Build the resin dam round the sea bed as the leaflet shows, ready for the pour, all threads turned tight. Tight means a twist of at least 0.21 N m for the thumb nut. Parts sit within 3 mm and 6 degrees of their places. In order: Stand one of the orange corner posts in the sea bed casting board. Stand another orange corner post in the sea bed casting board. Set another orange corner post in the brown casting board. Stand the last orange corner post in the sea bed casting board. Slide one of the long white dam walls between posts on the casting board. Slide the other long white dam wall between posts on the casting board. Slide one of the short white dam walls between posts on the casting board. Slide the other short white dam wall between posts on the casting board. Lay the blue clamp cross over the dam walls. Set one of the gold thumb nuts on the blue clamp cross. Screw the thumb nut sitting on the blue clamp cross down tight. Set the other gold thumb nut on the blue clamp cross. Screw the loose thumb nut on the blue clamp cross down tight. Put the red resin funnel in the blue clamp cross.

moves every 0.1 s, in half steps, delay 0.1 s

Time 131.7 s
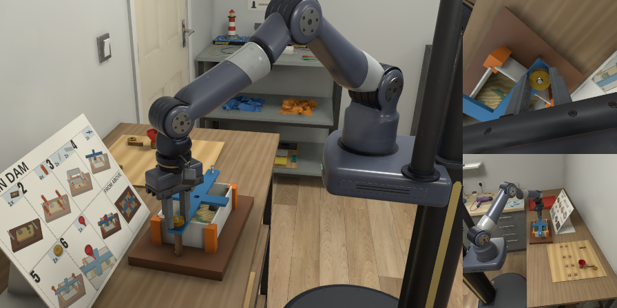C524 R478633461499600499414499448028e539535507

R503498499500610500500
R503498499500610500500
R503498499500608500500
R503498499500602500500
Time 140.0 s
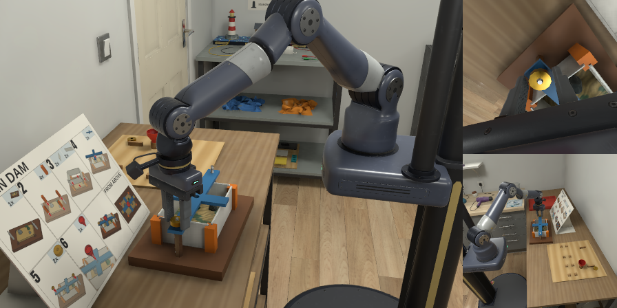C524 R478633460499600500421499562037e539535507

R503498502500418500500
R502498501500400500500
R502498501498392499500
R502498501498390499500
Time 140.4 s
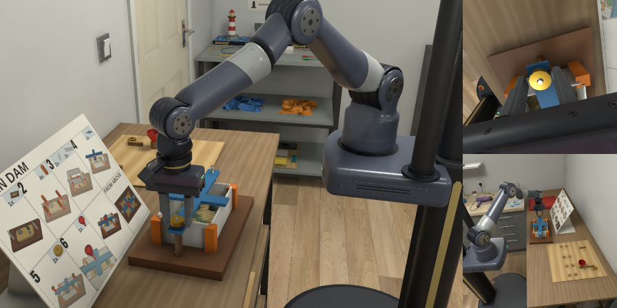C524 R478633460499600500400499502037e539536507

R502498501499390502500
R502498501499390502500
R503498502500390500500
R502498504500388500500
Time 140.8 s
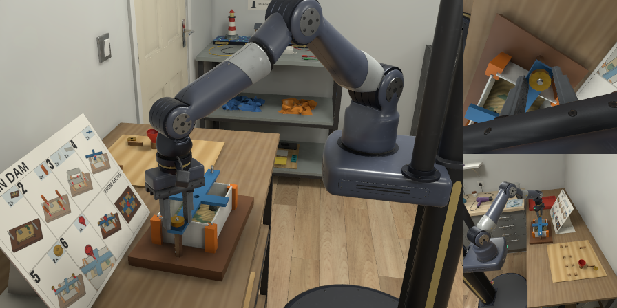C524 R478633460499600499431499428037e539535507

R502498501498388499500
R502498501498390499500
R501498503500390500500
R502498504500392500500
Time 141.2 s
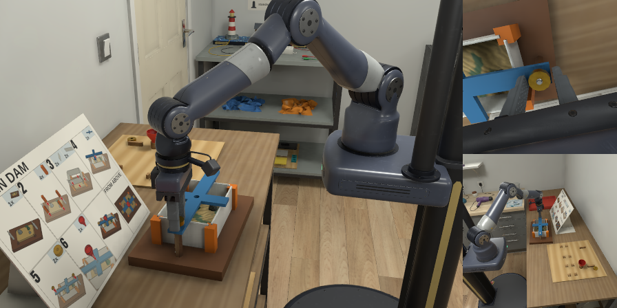C524 R478633460501600499507499400037e539536507

R503498502500392500500
R502498501500390500500
R502498501500390500500
R502498501498390499500
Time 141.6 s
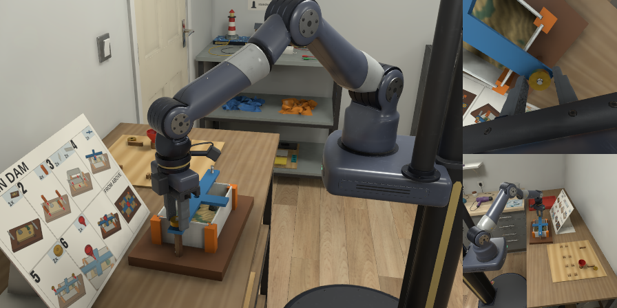C524 R478633460501600500578500437037e539536506

R502498501498390499500
R501498503499390502500
R502498501499390502500
R502498501500390500500
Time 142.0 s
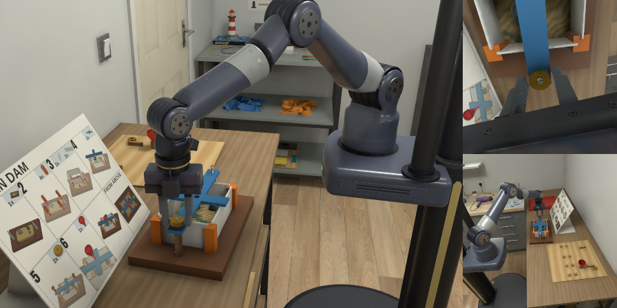C524 R478633461500600501599500515037e539536506

R502498501500390500500
R502498501500390500500
R503498502498390499500
R503498502498390499500
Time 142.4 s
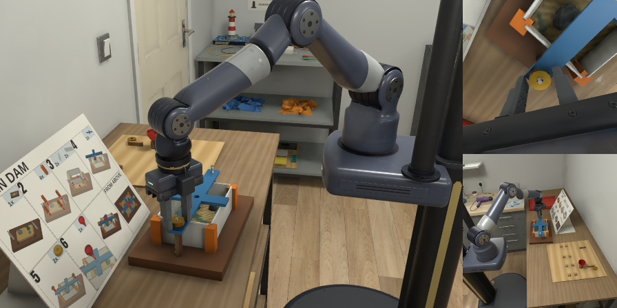C524 R478633460500600501556499583037e539536506

R501498503499392502500
R502498501499400502500
R502498501500422500500
R502498501500448500487
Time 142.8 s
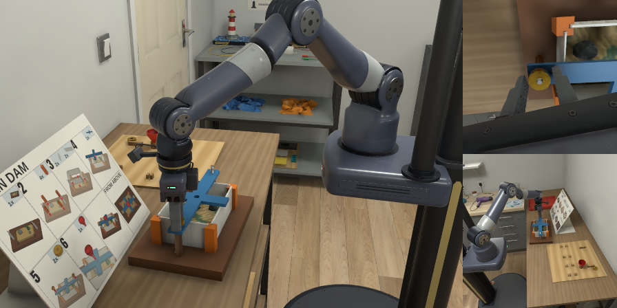C524 R478633460499600501483499599037e539536506

R502500501500474500500
hold
R502498501
hold
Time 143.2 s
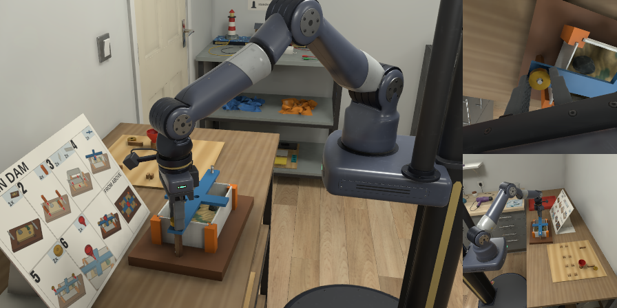C524 R478633460499600501467499594029e539536506

R502498501500500500495
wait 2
R502498501500528500500
R502498501500558500500
R502498501499584502500
R502498501499600502500
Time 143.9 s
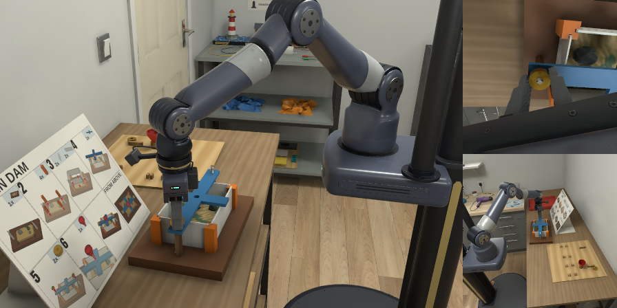C524 R478633460499600501504499600029e539536506

R502498501500608500500
R502498501500610500500
R502498501500612500500
R502498501500610500500
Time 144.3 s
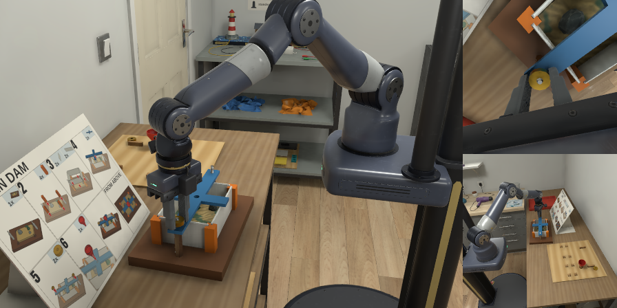C524 R478633460500600501576500565029e539536506

R503498502500610500500
R503498502500610500500
R503498502501610498500
R503498502501610498500
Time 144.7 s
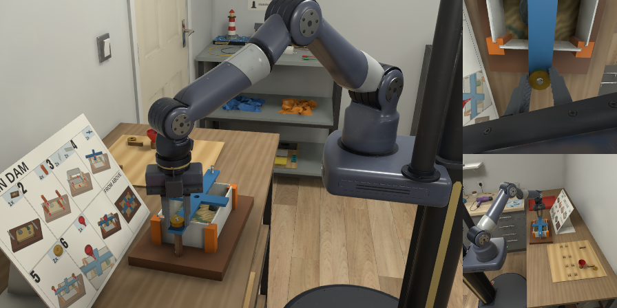C524 R478633460500600500600500499029e539536506

R503498502500610500500
R503498502500610500500
R503498502500610500500
R503498502500610500500
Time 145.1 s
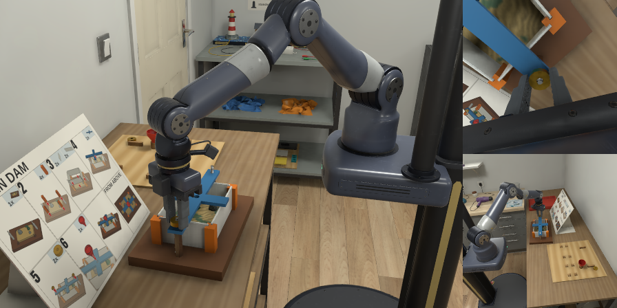C524 R478633460500600500559500419029e539536507

R503498502500610500500
R502498501500612500500
R502498501500610500500
R502498501500612500500
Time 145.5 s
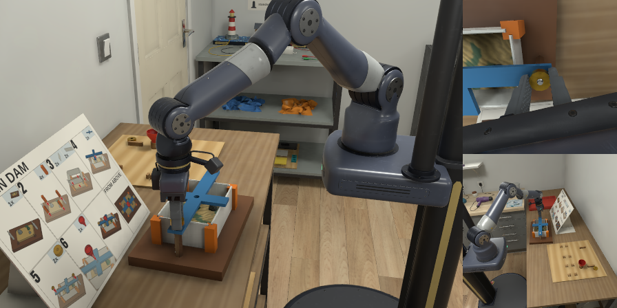C524 R479633460500600499481499402028e539536507

R502498501500612500500
R502498501500612500500
R501498503500610500500
R501498503500610500500
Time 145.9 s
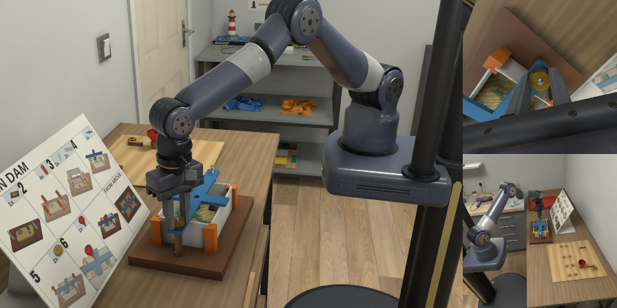C524 R478633460499600499414499448027e539535507

R501498503500610500500
R502498504500610500500
R502498504500608500500
R503498502501602498500
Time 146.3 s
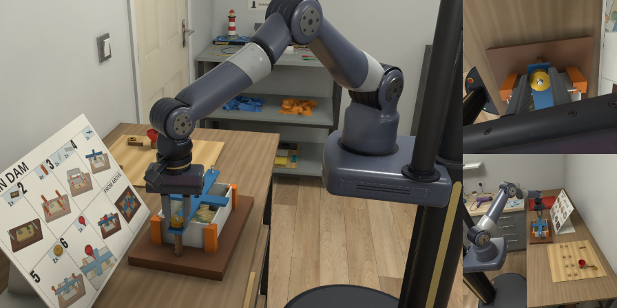C524 R478633460499600499404499527027e539535507

R503498502501576498500
R503498502500552500510
R503498502500528500500
hold
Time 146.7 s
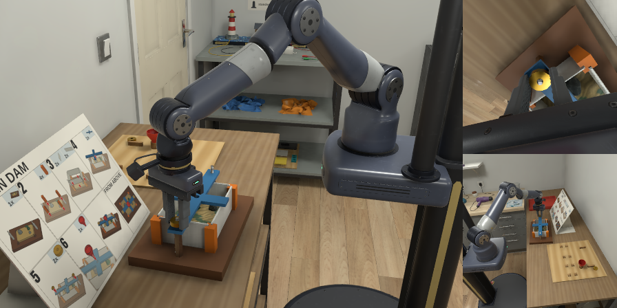C524 R478633460499600500424499564038e539535507

hold
R502498501500494500500
R502498501500472500500
R502498501500444500500
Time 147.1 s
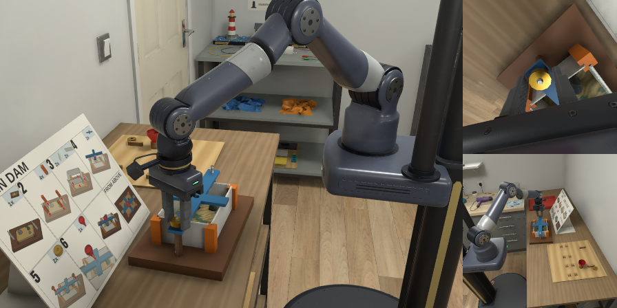C524 R478633460499600500418499558037e539535507

R502498501500418500500
R502498501500400500500
R502498501498392499500
R502498501498390499500
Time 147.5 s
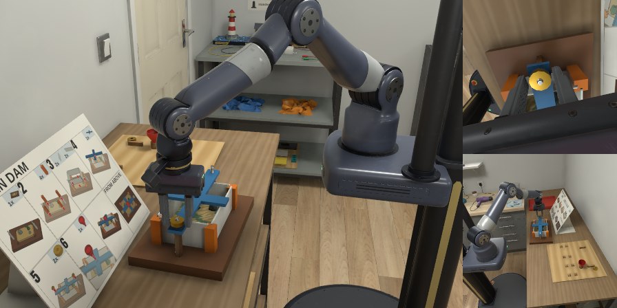C524 R478633460499600499400499491037e539536507

R502498504499390502500
R503498502499390502500
R502498501500388500500
R502500501500390500500
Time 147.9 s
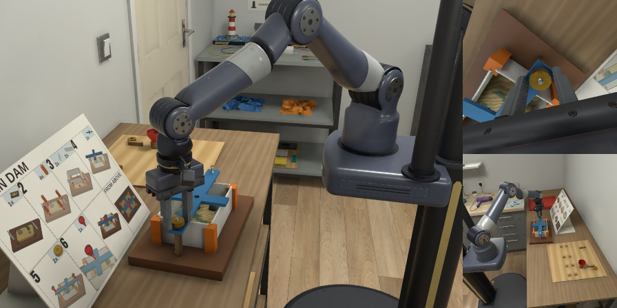C524 R478633460500600499439499421037e539536507

R502498501498390499500
R503496502498388499500
R502498504500390500500
R502498504500390500500
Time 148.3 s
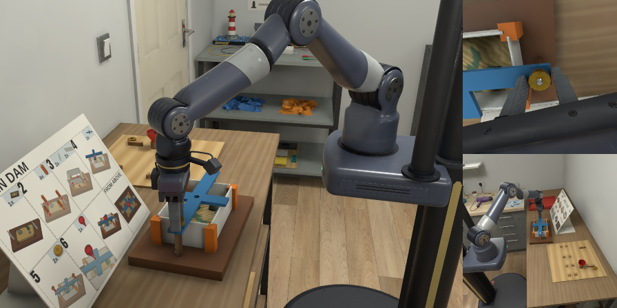C524 R479633460501600499517499401037e539536507

R502498501500388500500
R502498501500388500500
R502498501500388500500
R502498501497390501500
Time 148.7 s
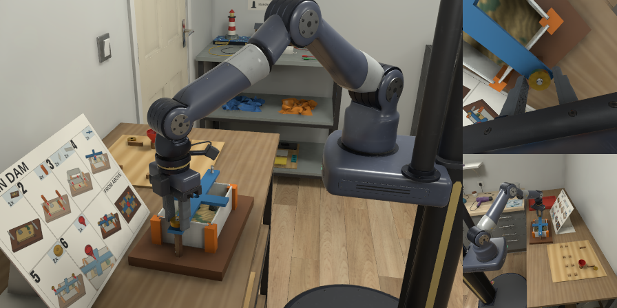C524 R478633460501600501584500446037e539536506

R502498501497392501500
R501498503500390500500
R502498501500390500500
R502500501500390500500
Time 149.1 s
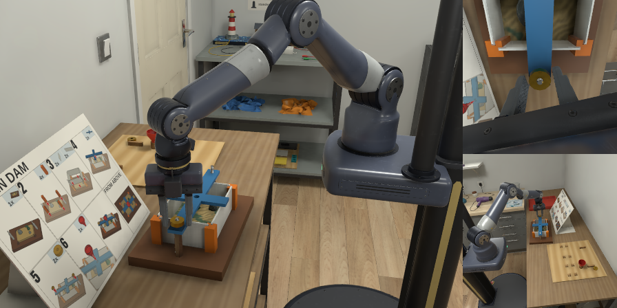C524 R478633460501600501597499525037e539536506

R503498502499390502500
R502498501499388502500
R502498501500388500500
R502498501500392500500
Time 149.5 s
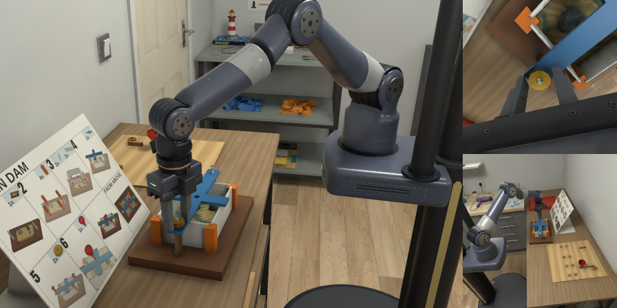C524 R478633460499600501547500588037e539536506

R502498501498392499500
R502498501498398499500
R501498503500422500500
R503498502499448502487
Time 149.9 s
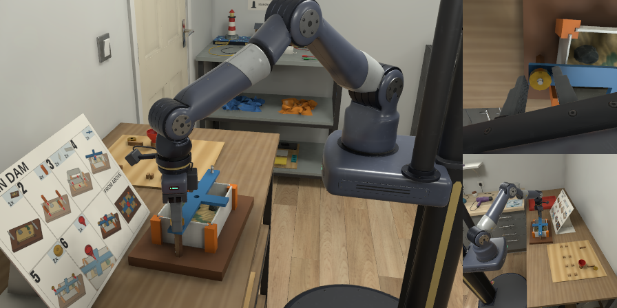C524 R478633460499600501477499597037e539536506

R503498502499474502500
R502498501500492500500
hold
hold
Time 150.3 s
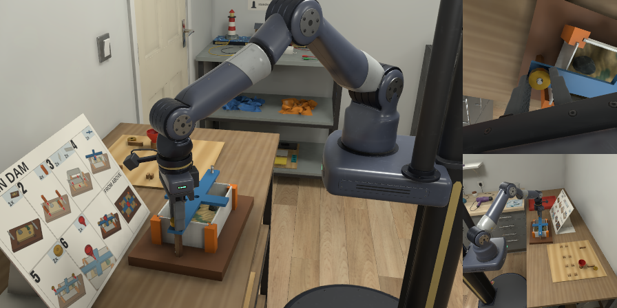C524 R478633461499600500466499594029e539536506

R502498501499500502495
hold
R502498501500500500500
hold
hold
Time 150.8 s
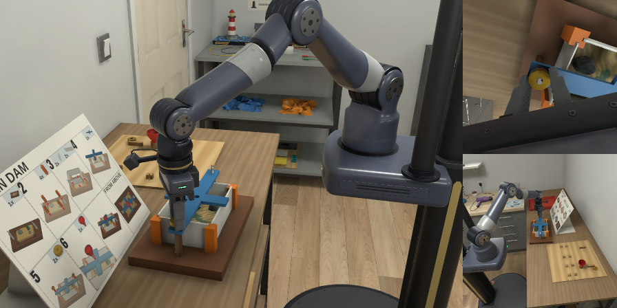C524 R478633461499600500466499594029e539536506

R502498501500528500500
R502498501500558500500
R502498501500584500500
R502498501500602500500
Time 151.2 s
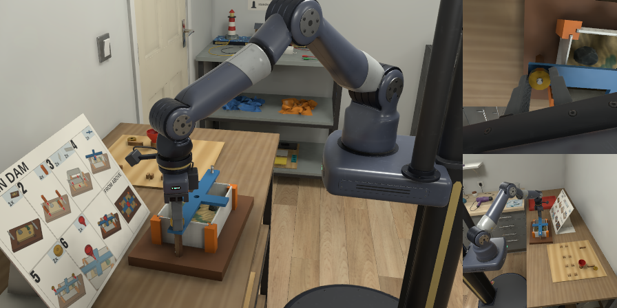C524 R479633460499600500503500600029e539536506

R502498501502610501500
R501498503502610501500
R501498503500612500500
R501498503500612500500
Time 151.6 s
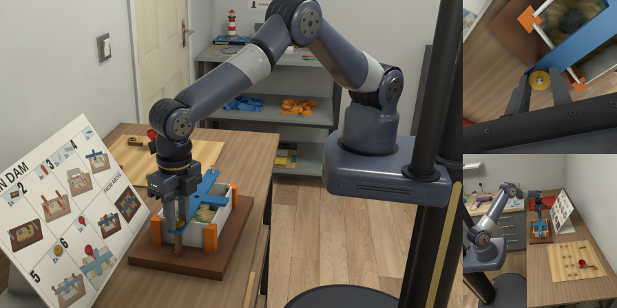C524 R478633460500600500575500566029e539536506

R502498501500610500500
R503498502500612500500
R503498502501610498500
R503498502501612498500
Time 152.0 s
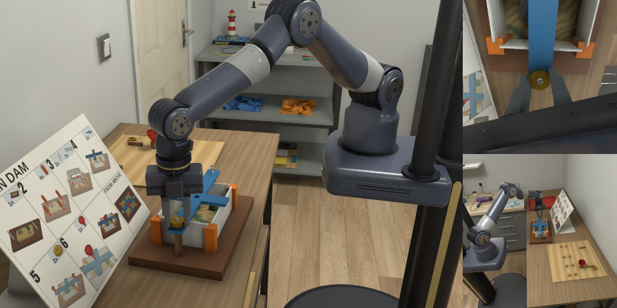C524 R478633460500600500599500489028e539536506

R503498502501612498500
R503498502500612500500
R503498502500610500500
R503498502501610498500
